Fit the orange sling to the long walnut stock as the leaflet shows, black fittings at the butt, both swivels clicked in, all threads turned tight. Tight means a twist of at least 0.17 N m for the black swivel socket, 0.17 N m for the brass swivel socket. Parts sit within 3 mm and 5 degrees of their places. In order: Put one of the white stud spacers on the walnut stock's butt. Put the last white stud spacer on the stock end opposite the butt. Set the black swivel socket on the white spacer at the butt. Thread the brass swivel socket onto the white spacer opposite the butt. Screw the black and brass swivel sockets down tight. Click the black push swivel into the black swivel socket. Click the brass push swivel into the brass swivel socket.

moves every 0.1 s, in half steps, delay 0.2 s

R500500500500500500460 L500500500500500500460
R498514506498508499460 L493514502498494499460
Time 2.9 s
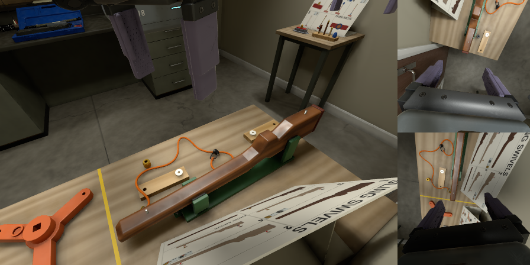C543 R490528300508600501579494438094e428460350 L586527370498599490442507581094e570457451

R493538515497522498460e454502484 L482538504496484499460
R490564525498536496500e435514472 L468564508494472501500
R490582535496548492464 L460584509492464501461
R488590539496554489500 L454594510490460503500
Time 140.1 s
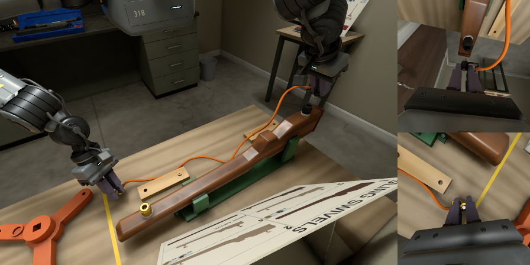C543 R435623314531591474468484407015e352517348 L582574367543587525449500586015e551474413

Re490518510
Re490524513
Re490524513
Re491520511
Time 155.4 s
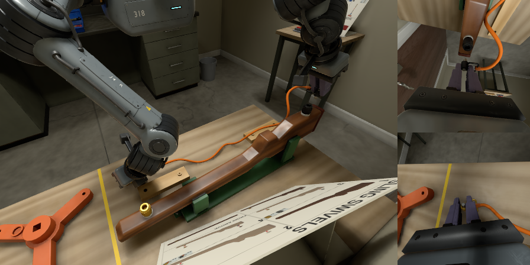C543 R432629331443578525561521576015e428519334 L582574367543587525449500586015e551474413

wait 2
R500490503
R499480502497500495500
R500484500489498479500
R500492503480498464500
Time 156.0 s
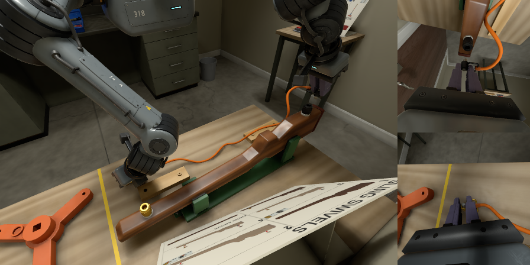C543 R432627332443579524562521576015e426517333 L582574367543587525449500586015e551474413

R502496507474498452500
R507496511470498444500e328490500
R510494510468500440500e308522525
R508494506467498441500e317530545
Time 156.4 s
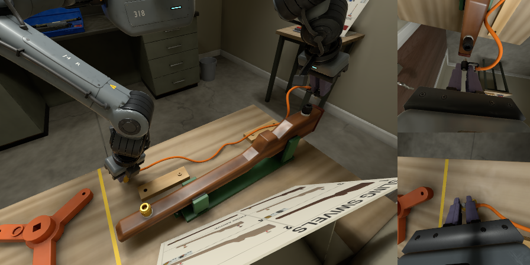C543 R432625332464592512565516575015e406509330 L582574367543587525449500586015e551474413

R508496503465498444500
R509498505463498446500
R506502505463498456500e377538579
R503502502465500467500e408538573
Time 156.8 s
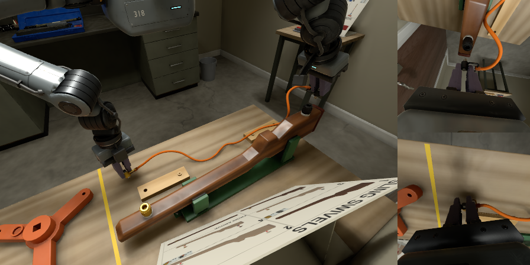C543 R435624334513598484568503573015e360515342 L582574367543587525449500586015e551474413

R502502501467502471500
R502504501468500473500e449526552
R500506500470500474500
R500506503468500475500e488540521
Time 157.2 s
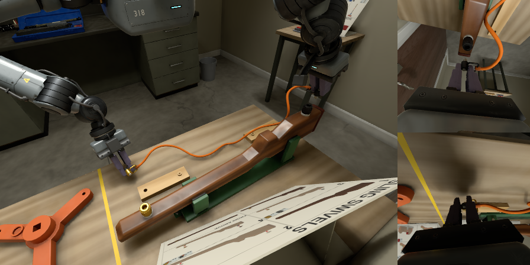C543 R436624334536584460570504571015e344523355 L582574367543587525449500586015e551474413

R502506501467500474500
R500508503464500472500e514570511
R500506503461500469500e522584514
R499506507462502470500
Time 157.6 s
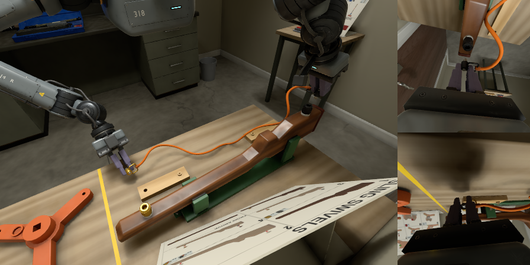C543 R437624335549568445571505570015e343529358 L582574367543587525449500586015e551474413

R501506506465500473500
R503512505476500482500
R503520505
R502518504
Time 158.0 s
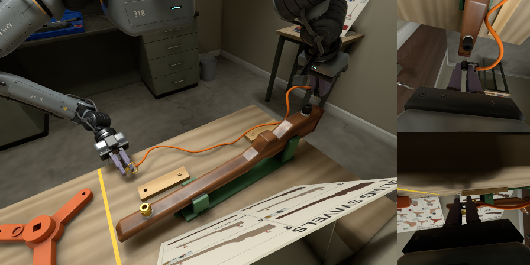C543 R436625335561536429574508567015e350548361 L582574367543587525449500586015e551474413

hold
hold
R500500500500498500510
R500500500500498500508
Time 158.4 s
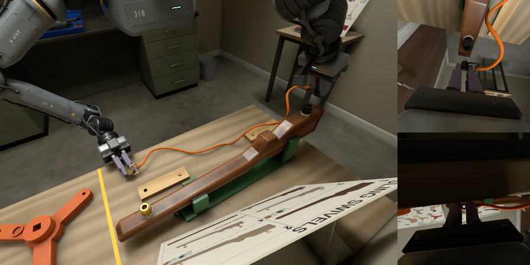C543 R437628336561534428574508567015e351551362 L582574367543587525449500586015e551474413

R500500500500500500500
hold
hold
hold
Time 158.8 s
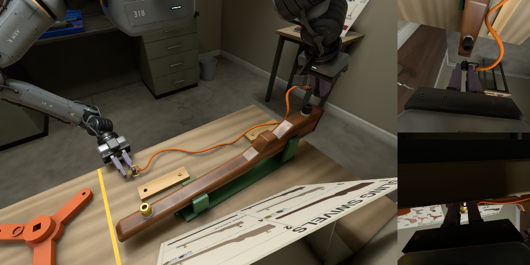C543 R436628336562534429574508567025e351550362 L582574367543587525449500586015e551474413

hold
hold
hold
hold
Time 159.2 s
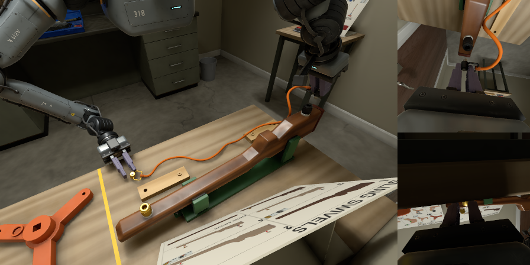C543 R437628336562534429574508567023e351550362 L582574367543587525449500586015e551474413

hold
hold
hold
hold
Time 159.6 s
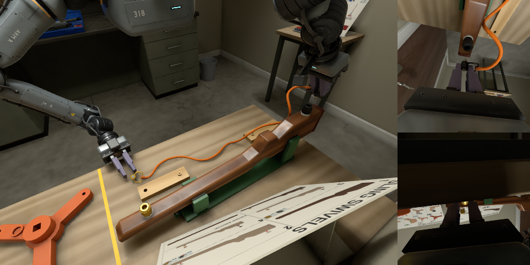C543 R437628336562534429574508567023e351551362 L582574367543587525449500586015e551474413

hold
hold
hold
hold
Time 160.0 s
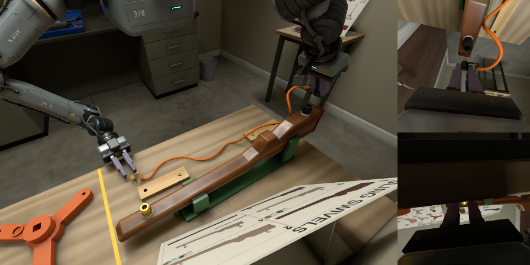C543 R437628336562534429574508567023e351551362 L582574367543587525449500586015e551474413

hold
hold
hold
hold
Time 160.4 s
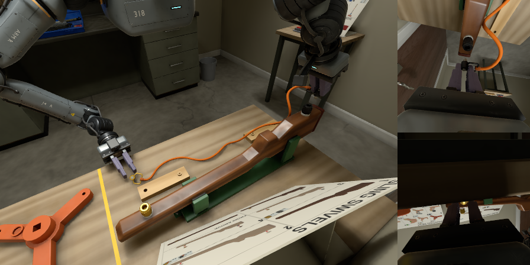C543 R437628336562534429574508567023e351551362 L582574367543587525449500586015e551474413

hold
hold
hold
hold
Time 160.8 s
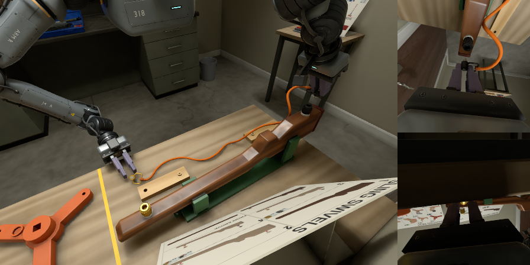C543 R437628336562534429574508567023e351551362 L582574367543587525449500586015e551474413

hold
hold
hold
hold
